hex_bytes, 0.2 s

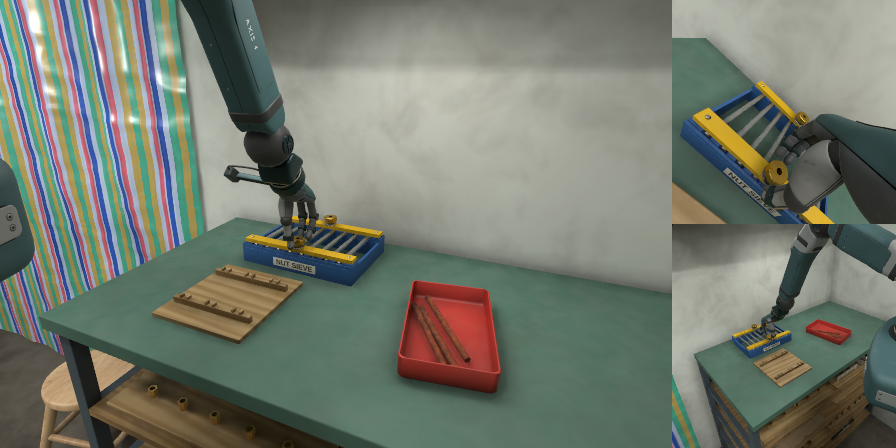R -76 322 766, -1 100 -1, 42 2 91, 39, tips 15 20 124, 24 74 125, 6 74 125. Base. Camera 393, 0 36 93, 100 0 0

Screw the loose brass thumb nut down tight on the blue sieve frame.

8118027F67A65FC542977800800800800800800800800800800800800
